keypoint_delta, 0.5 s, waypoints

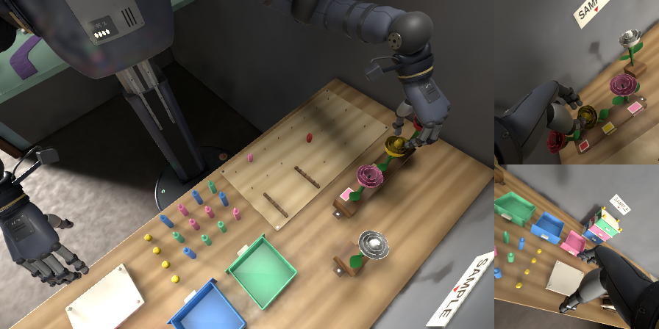R -418 528 138, 0 100 0, 54 0 -84, 96, tips 15 -12 123, 21 106 124, 4 106 125, -13 107 122, -28 104 102. L 316 521 369, -1 100 -1, -54 0 84, 23, tips 15 -28 125, 24 -65 125, 6 -66 126, -10 -41 66, -21 -39 60. Base. Camera 742, -8 85 52, 100 10 0

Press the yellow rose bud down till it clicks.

R500500500 L496509504504500501504500501t500500500i500499500m500500500r500500499l500500499 B500500500
